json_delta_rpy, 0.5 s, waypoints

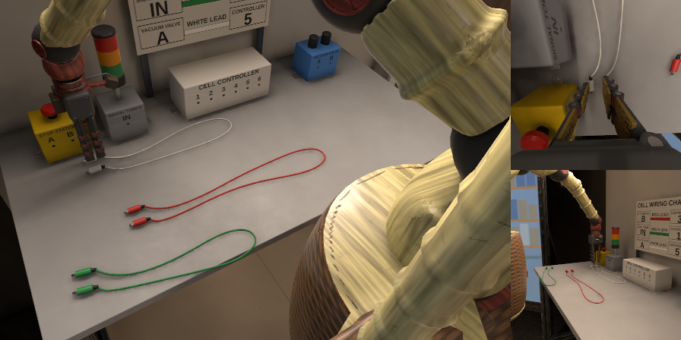R 702 336 56, 0 0 -100, -100 0 0, 28. Base. Camera -58 388 729, 56 -39 -73, -51 -85 7

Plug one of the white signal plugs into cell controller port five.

{"arm": {"position": {"x": 8.5, "y": -2.2, "z": -32.1}, "rotation": {"roll": 0.0, "pitch": 0.1, "yaw": 0.0}}, "base": {"forward": -0.5, "left": 0.0, "turn_left": 0.0}}
